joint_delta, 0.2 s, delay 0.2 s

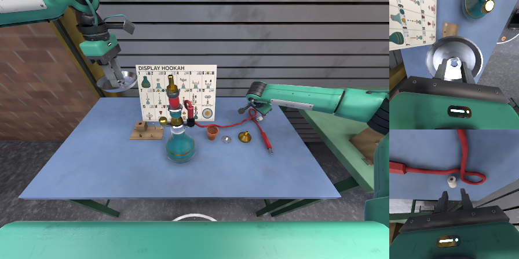R joints 95 45 -109 93 -120 87 -66, 687 -372 61, 28 -50 -82, 88 48 1, 32. L joints 135 45 -118 99 -60 91 -44, 559 265 323, 0 0 -100, -100 1 0, 35. Torso joints 474. Base. Head 0 48. Camera 134 0 543, 67 0 -75, 0 -100 0

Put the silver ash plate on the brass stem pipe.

R500500500500500499500500 L547438550517577526587490 B500500500
